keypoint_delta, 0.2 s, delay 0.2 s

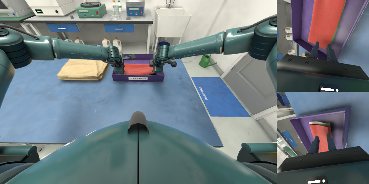R 106 393 519, -5 81 58, 1 59 -81, 26. L -105 393 517, 6 81 59, 0 59 -81, 26. Base. Head 0 52. Camera 467, 0 78 62, 100 0 0

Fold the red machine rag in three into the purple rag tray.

R500447508501522477501516457 L500447506500516459500523477 B500500500 E499500
